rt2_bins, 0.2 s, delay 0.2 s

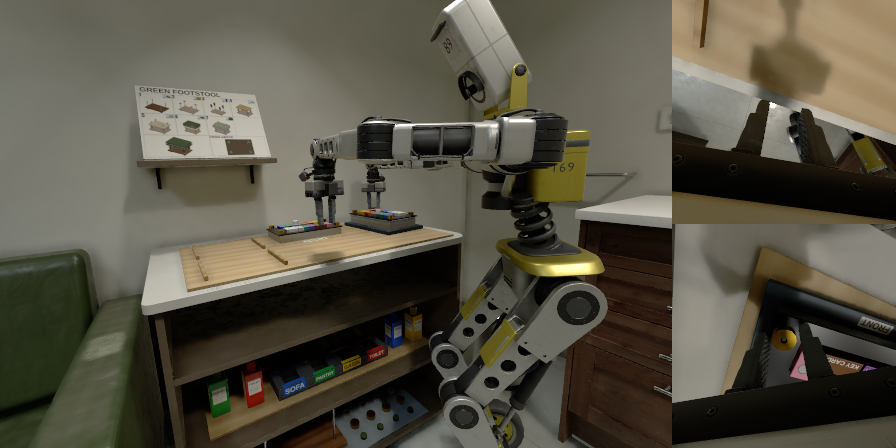R 411 -616 887, 0 0 -100, -97 26 0, 32. L 517 -4 926, 0 0 -100, -67 -74 0, 31. Base. Camera 318 870 1075, 19 -97 -18, -98 -18 -4

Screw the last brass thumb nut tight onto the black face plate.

0 128 128 128 128 128 217 169 128 128 128 128 128 128 183 128 128 128
